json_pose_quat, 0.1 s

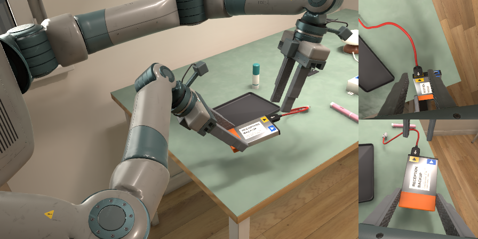R 547 331 107, 57 38 -72, 56 -83 0, 74. L 646 421 164, -25 -17 -95, 55 -83 0, 42. Camera 685 -316 606, -34 76 -55, 93 34 -10
{"right": {"position": [0.547, 0.331, 0.107], "rotation": [0.108, -0.888, -0.270, -0.356], "gripper": 0.074}, "left": {"position": [0.646, 0.421, 0.164], "rotation": [0.045, 0.946, 0.285, -0.147], "gripper": 0.042}}

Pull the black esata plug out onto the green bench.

{"right": {"position": [0.547, 0.331, 0.108], "rotation": [0.108, -0.887, -0.269, -0.358], "gripper": 0.064}, "left": {"position": [0.639, 0.417, 0.139], "rotation": [0.047, 0.946, 0.285, -0.147]}}
